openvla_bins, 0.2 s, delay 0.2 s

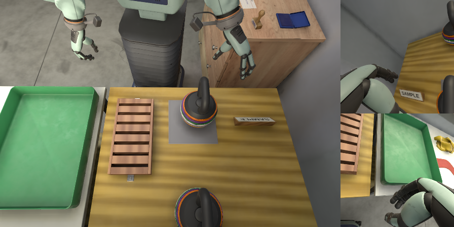R -290 -226 685, 27 12 95, -66 75 9, 17, tips 13 24 104, 20 54 105, 5 54 105. L 171 -137 523, -1 42 91, -76 -60 27, 81, tips 13 10 103, 20 -88 105, 5 -90 105. Base. Camera 715, 2 -42 -91

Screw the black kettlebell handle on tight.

done
